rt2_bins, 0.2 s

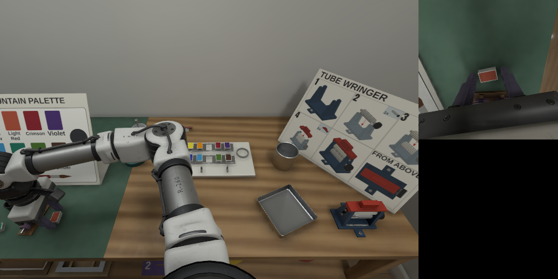R 520 453 20, 1 0 -100, -99 -14 -1, 46. Base. Head 0 45. Camera 251 0 603, 71 0 -71, 0 -100 0

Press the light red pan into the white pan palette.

0 128 128 128 128 128 127 242 128 128 128 128 128
